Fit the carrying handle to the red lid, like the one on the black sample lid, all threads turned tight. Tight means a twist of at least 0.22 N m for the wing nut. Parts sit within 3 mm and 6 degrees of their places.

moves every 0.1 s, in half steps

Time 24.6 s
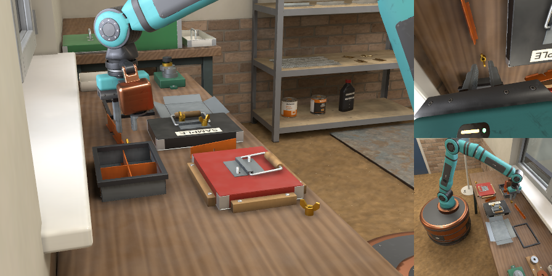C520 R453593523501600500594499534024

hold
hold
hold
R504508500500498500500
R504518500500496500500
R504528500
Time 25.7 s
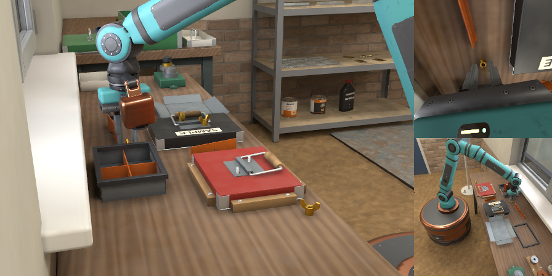C520 R453600523500600500594500535024

hold
R502498500500498500477
hold
hold
hold
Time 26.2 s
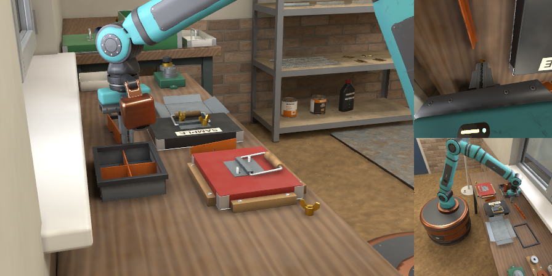C520 R453601523500600500593500536003

hold
hold
R502480498
R504460498500502500500
R512426492500508502500
R528404485500520502500
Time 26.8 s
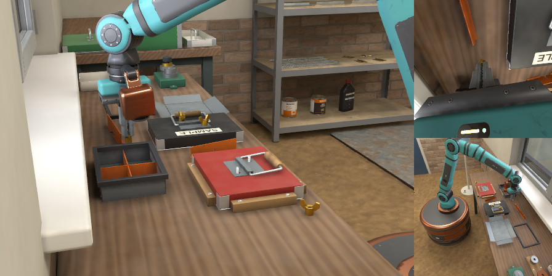C520 R454593523500600500594500534003

R563404465500540500500
R595424448500558500500
R622454433500574500500
R632476427500580500500
R634490425500584500500
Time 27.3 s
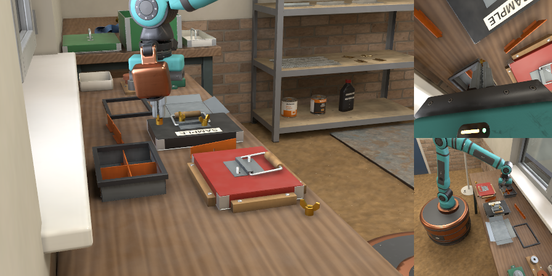C520 R476581510500600500599500486003

R634496425500586498500
R634498423498586500500
R636498425498586500500
R634502425498586500500
R630506427500586500500
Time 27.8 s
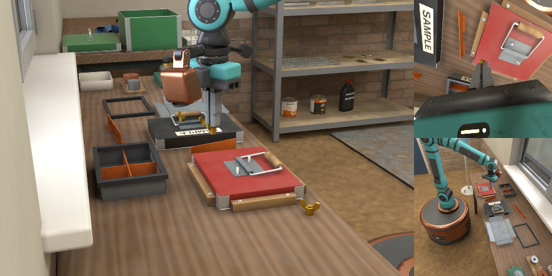C520 R505581494500600500570500428003

R614518435500584500500
R593526448500578500500
R561532467498562500500
R530530483498542498500
R510520494498522500500
